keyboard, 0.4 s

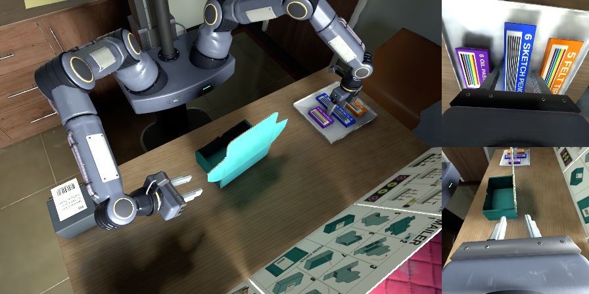R -64 680 303, 65 55 52, 63 0 -78, 40. L 485 830 715, 0 100 0, 85 0 53, 68. Base. Camera 847, 2 85 53, 100 -2 0

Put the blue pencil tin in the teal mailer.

L> x26
